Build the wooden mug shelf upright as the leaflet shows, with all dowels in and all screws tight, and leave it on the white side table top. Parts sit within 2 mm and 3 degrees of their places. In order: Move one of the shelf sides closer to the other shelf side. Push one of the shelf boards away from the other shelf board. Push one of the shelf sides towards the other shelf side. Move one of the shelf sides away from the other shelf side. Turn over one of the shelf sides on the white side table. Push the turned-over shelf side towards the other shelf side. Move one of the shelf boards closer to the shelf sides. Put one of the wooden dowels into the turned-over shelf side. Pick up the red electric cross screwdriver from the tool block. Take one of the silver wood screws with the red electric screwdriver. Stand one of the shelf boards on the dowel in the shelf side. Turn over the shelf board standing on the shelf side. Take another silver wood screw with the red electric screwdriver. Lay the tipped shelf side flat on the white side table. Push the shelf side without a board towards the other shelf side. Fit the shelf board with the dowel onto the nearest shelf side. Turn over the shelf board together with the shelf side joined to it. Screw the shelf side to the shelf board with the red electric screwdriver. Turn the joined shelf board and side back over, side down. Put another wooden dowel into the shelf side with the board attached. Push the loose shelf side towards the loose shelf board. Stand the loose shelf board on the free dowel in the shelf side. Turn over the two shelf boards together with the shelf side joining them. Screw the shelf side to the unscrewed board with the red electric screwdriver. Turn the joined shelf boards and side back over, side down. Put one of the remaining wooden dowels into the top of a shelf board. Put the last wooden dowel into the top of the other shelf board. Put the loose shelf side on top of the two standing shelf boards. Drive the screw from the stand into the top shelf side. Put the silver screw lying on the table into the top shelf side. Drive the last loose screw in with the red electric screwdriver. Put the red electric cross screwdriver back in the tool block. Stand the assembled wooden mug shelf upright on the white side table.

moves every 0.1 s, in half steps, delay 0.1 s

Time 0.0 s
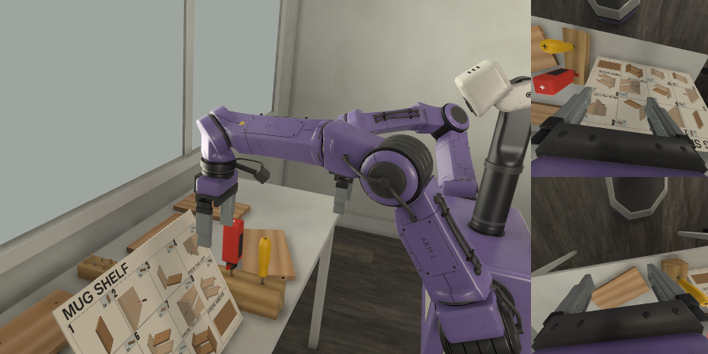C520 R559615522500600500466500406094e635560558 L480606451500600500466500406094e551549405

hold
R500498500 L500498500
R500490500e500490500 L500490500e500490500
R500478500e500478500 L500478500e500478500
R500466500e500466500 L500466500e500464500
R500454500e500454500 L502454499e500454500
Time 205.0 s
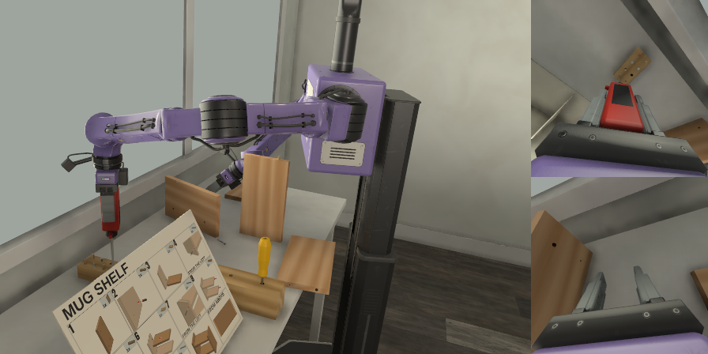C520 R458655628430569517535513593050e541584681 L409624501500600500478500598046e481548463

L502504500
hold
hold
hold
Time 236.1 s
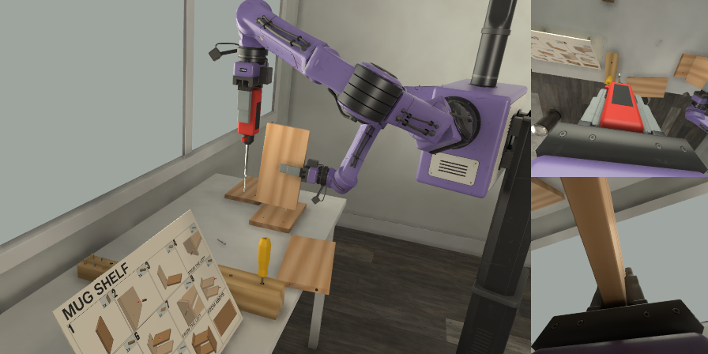C520 R520620609405496530470493405022e615557628 L492557503500600500537500593046e547527444

R487540492
R498522497503502498500
hold
hold
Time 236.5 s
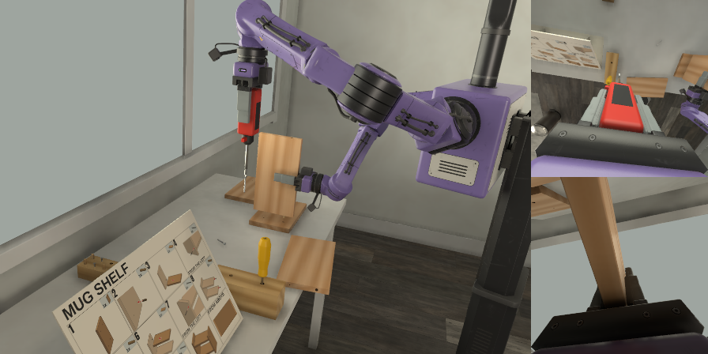C520 R517627608406500534466500406022e613563623 L492557503500600500537500593046e547527444

hold
hold
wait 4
R500502500
R498510501
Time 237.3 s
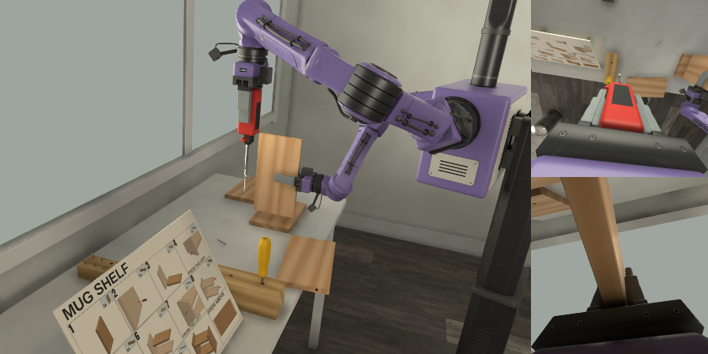C520 R518627608406500534466500406022e613563623 L492557503500600500537500593046e547527444

R498514501
R500514500
R502512499
R503508500
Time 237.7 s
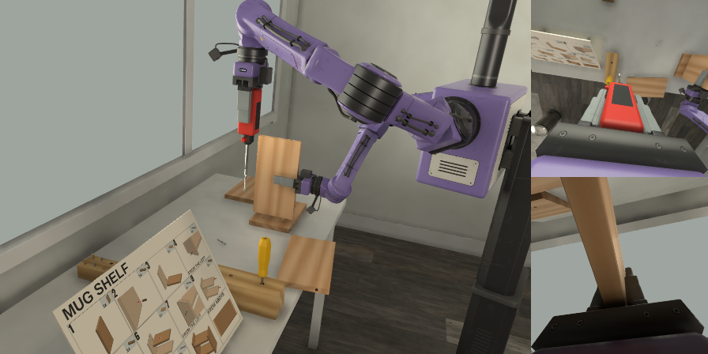C520 R517630608406500533467500406022e612565622 L492557503500600500537500593046e547527444

R503508500
R503508500
R503508500
R503506500503500500500
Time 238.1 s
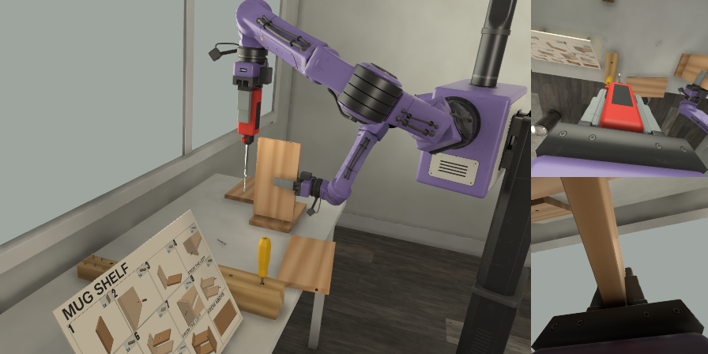C520 R517631608406500533467500406022e612567621 L492557503500600500537500593046e547527444

hold
hold
hold
hold
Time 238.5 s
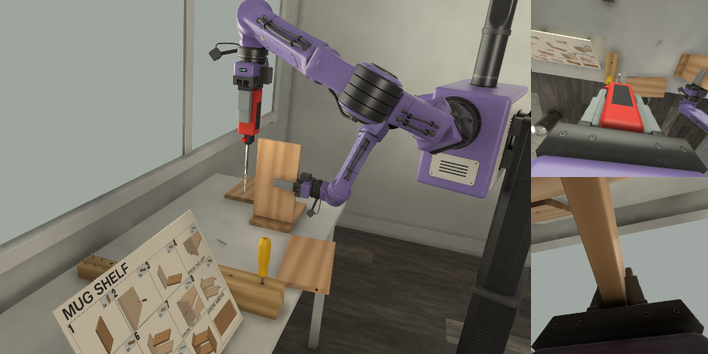C520 R517632608406500533467500406022e612567621 L493556503500600500537500593046e547527444

R501510502
R500510500
R502516499
R502520499
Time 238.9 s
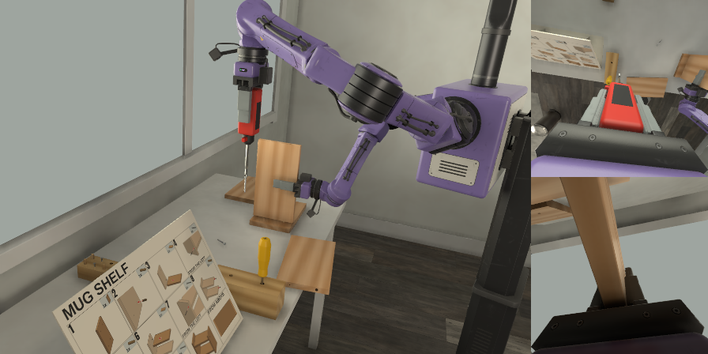C520 R517633608406500533467500406022e612568621 L493556503500600500537500593046e547527444

R500522500
R500522500
R500520500
R500518500501500502500
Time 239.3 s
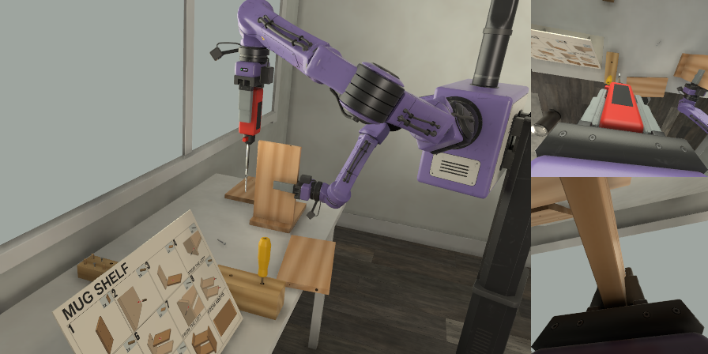C520 R517634608406500534466500406022e612569620 L493556503500600500537500593046e547527444

hold
hold
R502506499
R503496500
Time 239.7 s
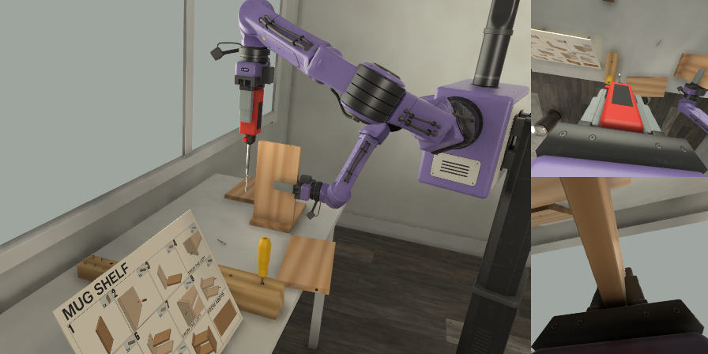C520 R517634608406500534466500406022e612569620 L493556503500600500537500593046e547527444

R503494500
hold
hold
hold
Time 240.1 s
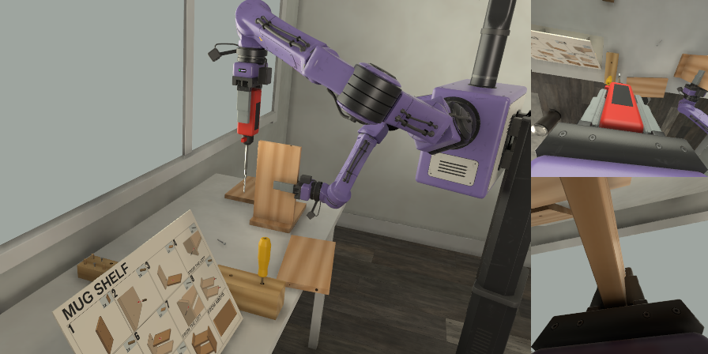C520 R517634608406500534466500406022e612569620 L492557503500600500537500593046e547527444

hold
hold
R502474499498502501500
R503454500493502500500
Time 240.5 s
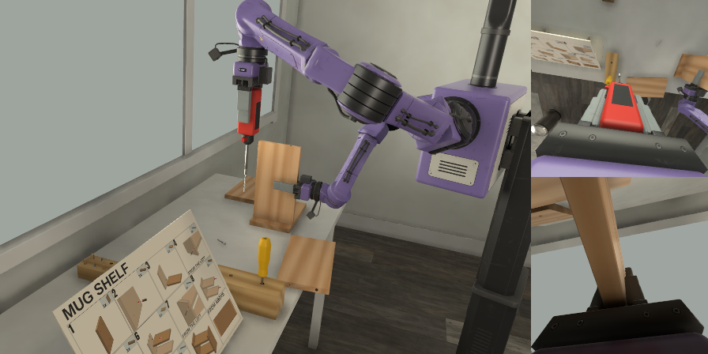C520 R517634608406500533467500406022e612569620 L492557503500600500537500593046e547527444

R503434500480506500500e506452533
R503420500470510499500e511446539
R504410499461512501500e516440543
R505402496458512501500e520440542
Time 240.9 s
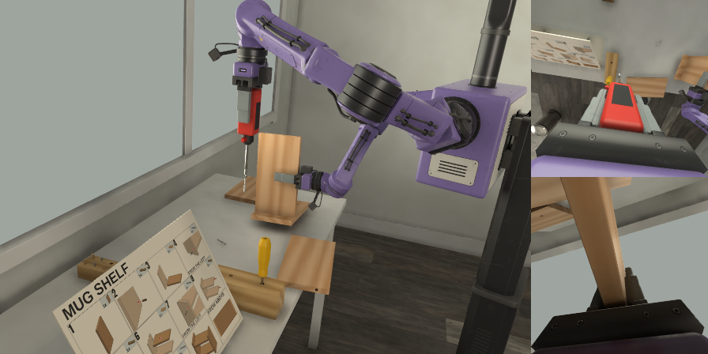C520 R518626609407507537462488408022e613562625 L492557504500600500537500593046e547527444

R505402496457512502500
R506408495455514503500
R508420494456514504500
R509430491456514504500
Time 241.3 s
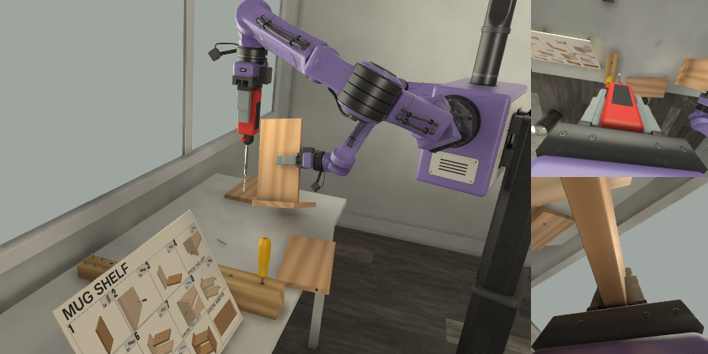C520 R519612608411519541455465418022e617553632 L492557503500600500537500593046e547527444

R509442491455514506500
R509452489455514506500
R510462490455514506500
R512468486455514506500e517510517
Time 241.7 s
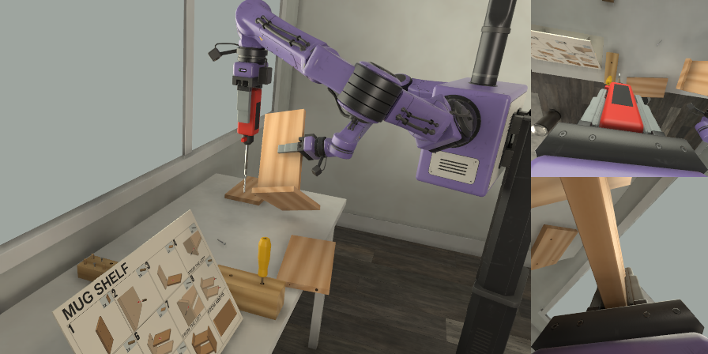C520 R520604607414528542450445433022e620549635 L492557503500600500537500593046e547527444

R512476486454514508500e518518519
R514484485453514510500e516524515
R512492486453514510500e515522514
R512500486453514510500
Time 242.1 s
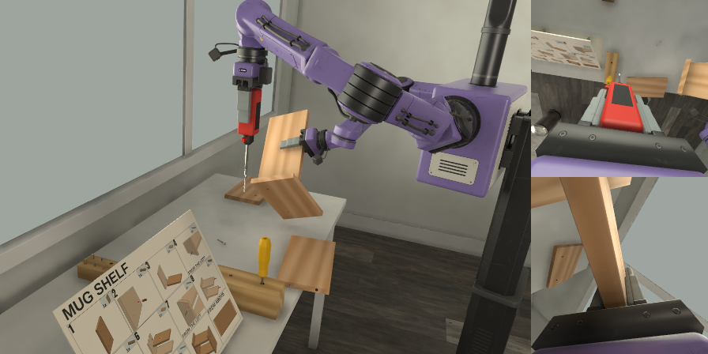C520 R521601605416536540448428454022e623551638 L492557503500600500537500593046e547527444

R514508485453514510500
R513516483454514511500
R514524482454512511500
R514532482453512514500
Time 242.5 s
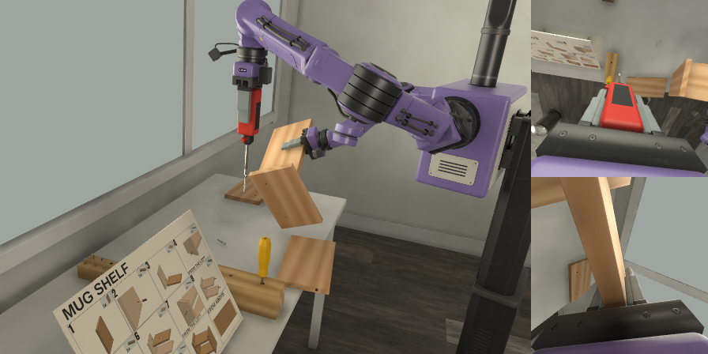C520 R522603602417541537449417479022e625556640 L492557503500600500537500593046e547527444

R515538484453512514500
R515544484453514514500
R514548482453514514500e522564499
R514550482453514517500
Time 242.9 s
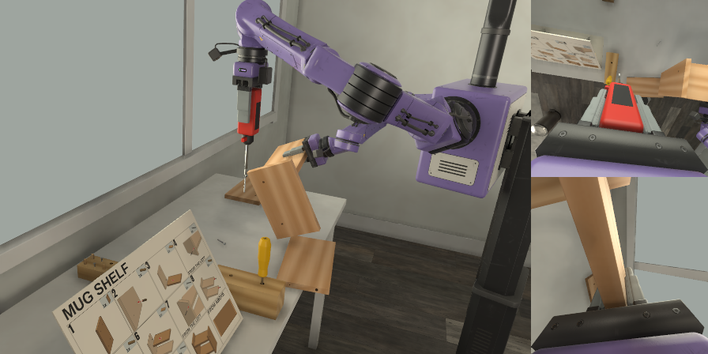C520 R524610600416544532455411504022e627564640 L492557503500600500537500593046e547527444

R514552482454514518500
R514552482452512520500
R514548482452512520500
R516546481454512521500
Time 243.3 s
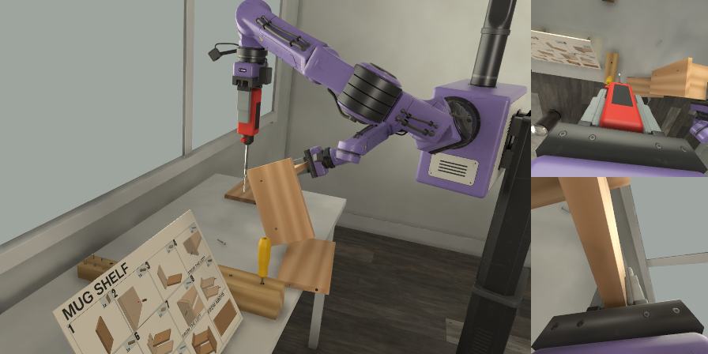C520 R526619597414544528465411530022e631574639 L492557503500600500537500593046e547527444

R516540481454514521500
R514536482455514523500
R513530483455514523500e533558484
R511526485456512524500
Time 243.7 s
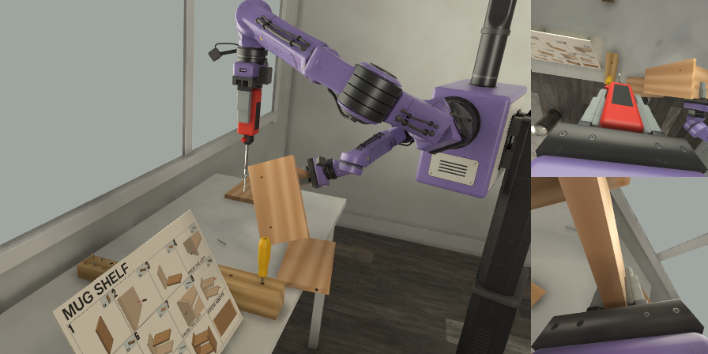C520 R527627595412540525478418553022e635584637 L492557503500600500537500593046e547527444

R512520486456512524500
R512514486456514527500
R511508487456514527500
R511504487456514527500
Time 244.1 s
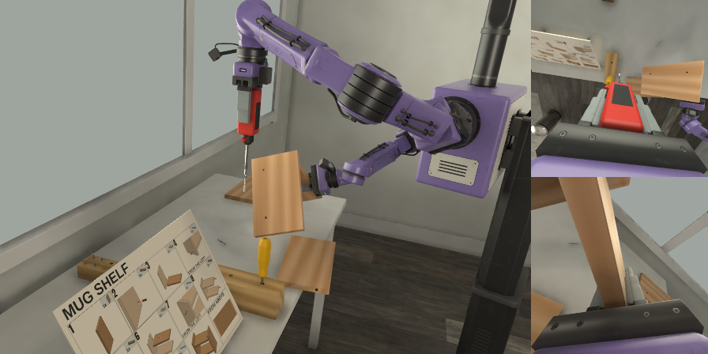C520 R529631593409534523493431572022e640592635 L492557503500600500537500593046e547527444

R511498487458514528500
R511494487460514529500e527538476
R510492490459514532500
R509490491459514532500
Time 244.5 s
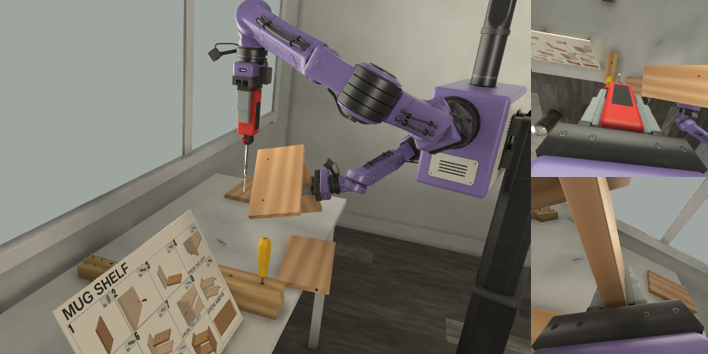C520 R530631591406525524508449586022e644598631 L492557503500600500537500593046e547527444

R508494494459514532500
R508496494461512531500
R506502495462512533500
R506506498463514534500
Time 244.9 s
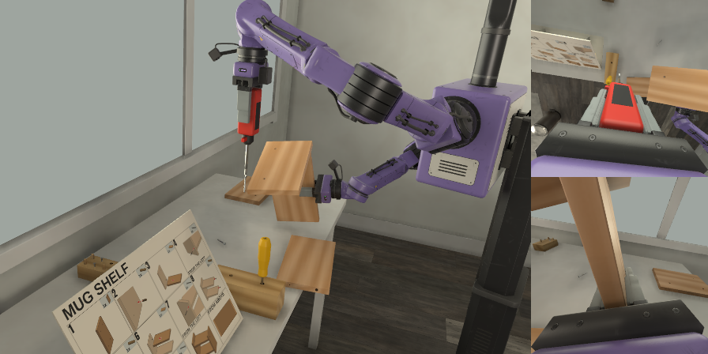C520 R530631590405514526522471593022e647603627 L492557503500600500537500593046e547527444

R504512499463514534500
R504518499466514532500e499526458
R504526499475510523500e499522464
R503532498
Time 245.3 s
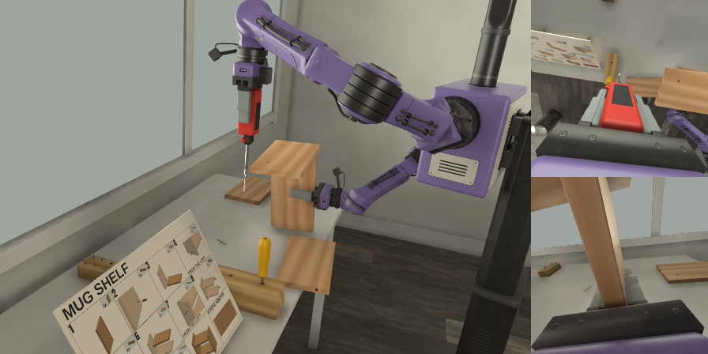C520 R531634590405502532532495595022e647607622 L492557503500600500537500593046e547527444

R503524500
R503512498
hold
hold
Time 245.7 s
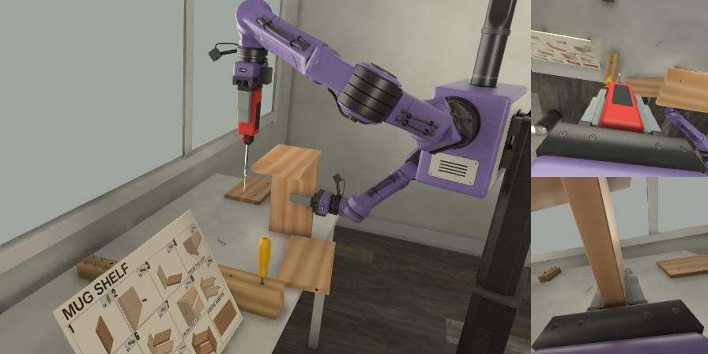C520 R531638590406499534534499594022e647609618 L492556503500600500537500593046e547527444

hold
hold
hold
R501500502 L510492520
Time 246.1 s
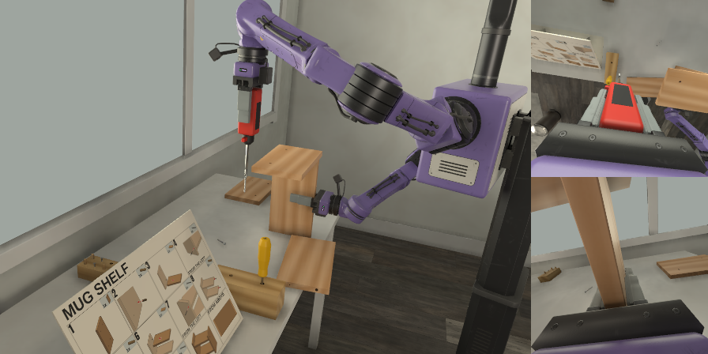C520 R531638590406499534534499594022e646609618 L492557503500600500537500593046e547527444

L517488544
L527482574
L533478597
L542476616
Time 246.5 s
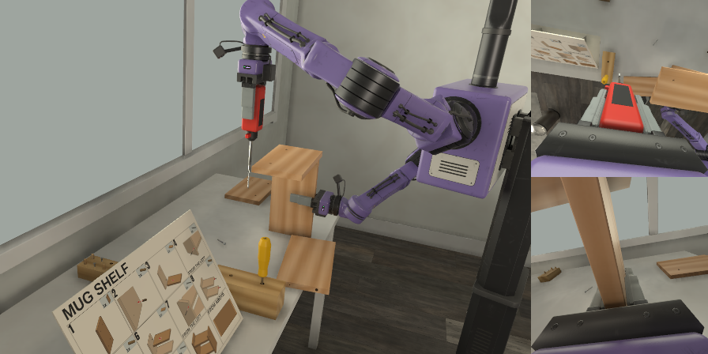C520 R531638590406499534534499594022e646609618 L495555510500600500537500593046e546525447

L545474628
L549472632
L549472635
L550472637
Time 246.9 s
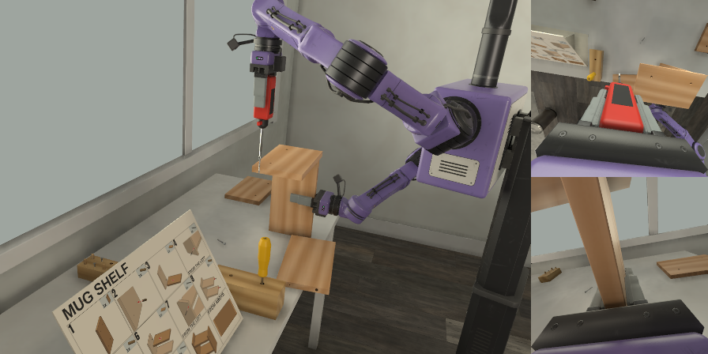C520 R531638590406499534534499594022e647609618 L502551530500600499537501593046e542519458

L551472638e482474602
L551472638e487476608
L551472638
L550472637
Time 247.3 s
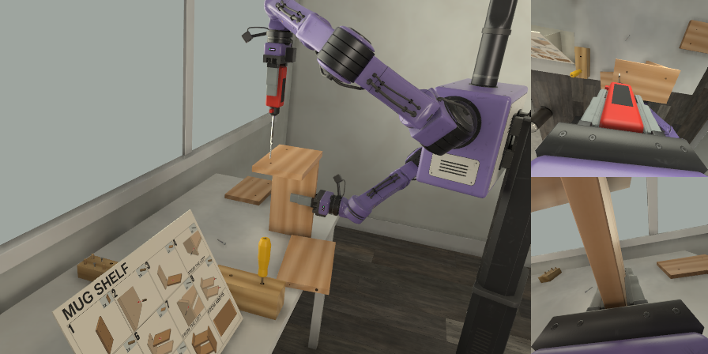C520 R531638590406499534534499594022e646609618 L510547552500600499537501593046e539514474

L550472637
L549474635
L549476632
L546482625
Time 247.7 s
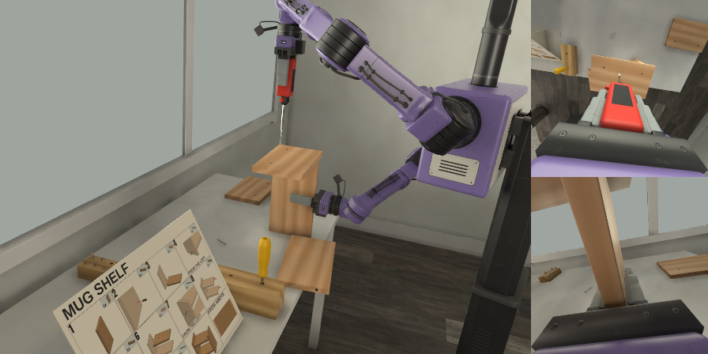C520 R531638590406499534534499594022e646609618 L517543574500600499537501593046e541510494

L540492609
L529512580
L519530550
L509528523
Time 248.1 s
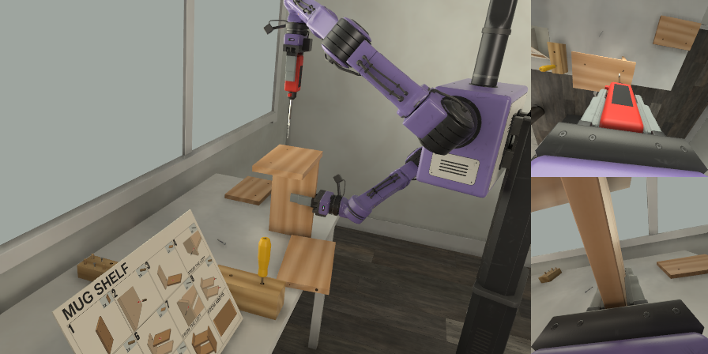C520 R531638590406499534534499594022e646609618 L523543590500600499537501593046e546509512

hold
hold
R500500500497500500500
hold
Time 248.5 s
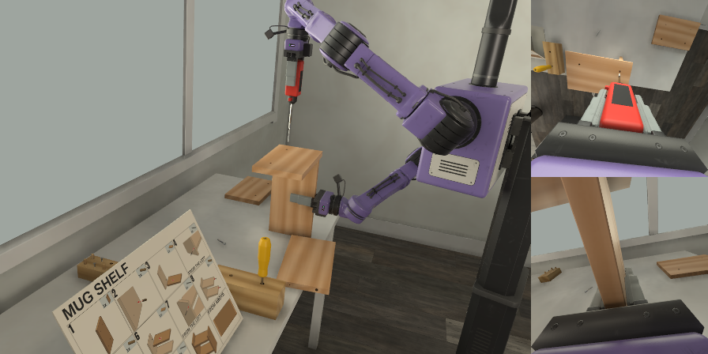C520 R531638590406499534534499594022e647609618 L524546592500600500537500593046e545511513

hold
hold
hold
hold
hold
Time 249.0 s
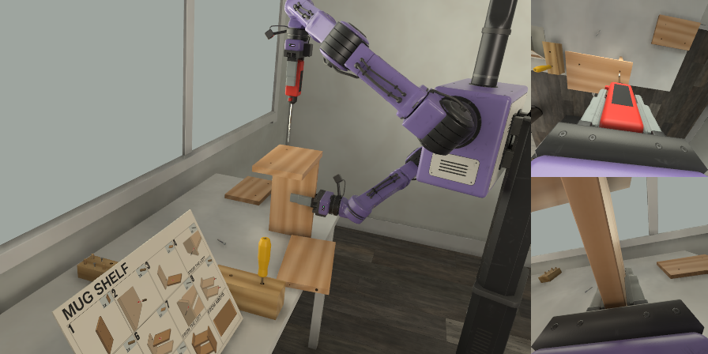C520 R531638590406499534534499594022e646609618 L524546592500600500537500593046e545511513

L497510502
L495520504
L494526502
L497522500
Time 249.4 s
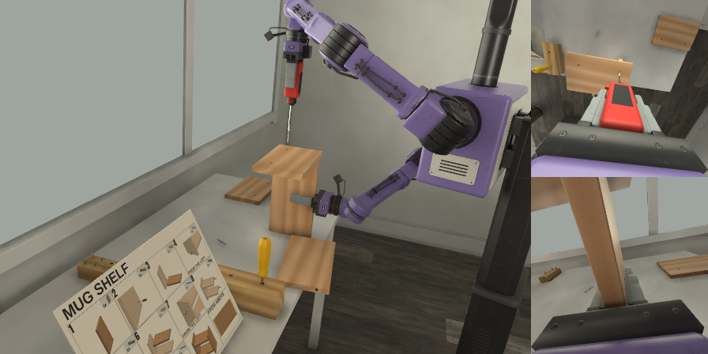C520 R531638590406499534534499594022e646609618 L523548593500600500537500593046e545512514

L500516500
L500510500
hold
L500502500
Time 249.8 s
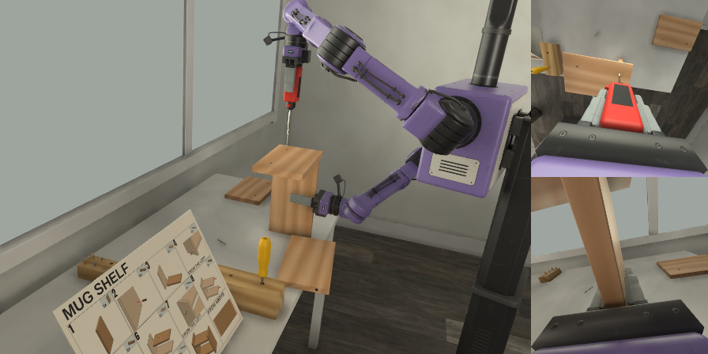C520 R531638590406498534534499594022e646609618 L523551593500600500537500593046e544513513

hold
R500500500
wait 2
L502498499
L503498498
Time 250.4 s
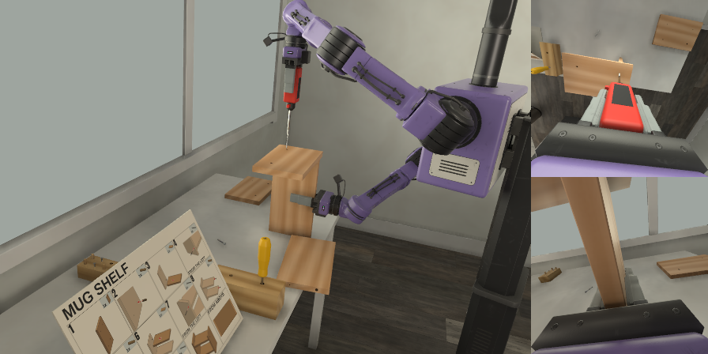C520 R531638590406498534534499594022e646609618 L523551593500600500537500593046e543514513

L503500498
hold
L502502499
L500504500
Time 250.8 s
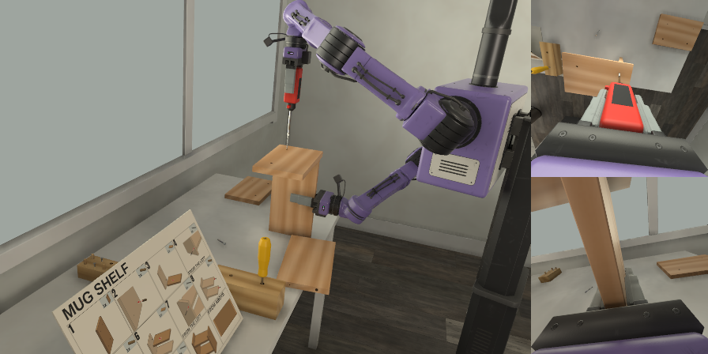C520 R531638590406498534534499594022e646609618 L523552592500600500537500593046e543514513

hold
hold
hold
hold
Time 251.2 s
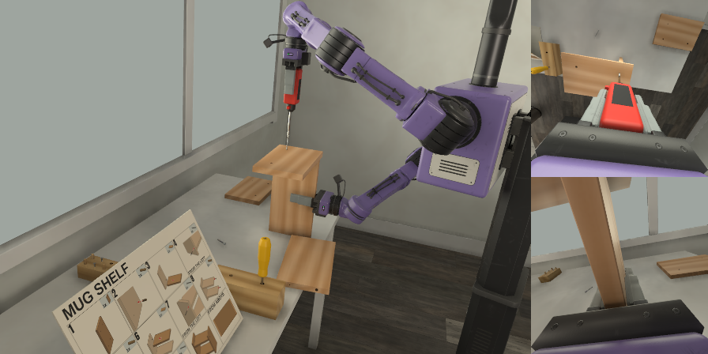C520 R531638590406498534534499594022e646609618 L523552592500600500537500593046e543514512

L503500500
L503502500
L503506500
L502506499
